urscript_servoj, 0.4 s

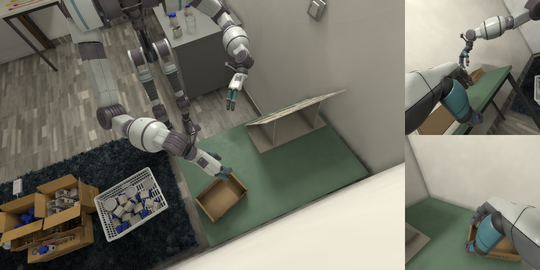R joints 59 12 -40 86 40 -61 38, 809 123 942, -6 52 -85, 98 21 5, 49, tips 22 23 153, 30 93 154, 6 93 155. L joints -15 38 16 122 92 -36 -57, 474 325 857, 44 -33 -83, -66 51 -55, 82, tips 21 -7 154, 30 -109 154, 6 -109 155. Torso joints 515. Base. Camera 1081 0 1820, -45 9 -89, 36 93 -9
servoj([1.0343, 0.2165, -0.6921, 1.4933, 0.6960, -1.0598, 0.6623]) # right
rq_move(149) # right
set_thumb([0.022, 0.023, 0.153]) # right
set_index([0.030, 0.093, 0.154]) # right
set_middle([0.006, 0.093, 0.155]) # right
servoj([-0.2556, 0.6588, 0.2766, 2.1255, 1.6099, -0.6245, -0.9955]) # left
rq_move(79) # left
set_thumb([0.021, -0.007, 0.154]) # left
set_index([0.030, -0.109, 0.154]) # left
set_middle([0.006, -0.109, 0.155]) # left
set_torso([0.515])
set_base([0.000, 0.000, 0.0000])

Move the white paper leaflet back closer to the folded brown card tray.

servoj([1.0237, 0.2087, -0.7336, 1.5594, 0.7610, -1.1167, 0.9813]) # right
rq_move(150) # right
servoj([-0.2561, 0.6579, 0.2756, 2.1235, 1.6107, -0.6249, -0.9976]) # left
rq_move(80) # left
set_base([0.000, 0.000, -0.0001])
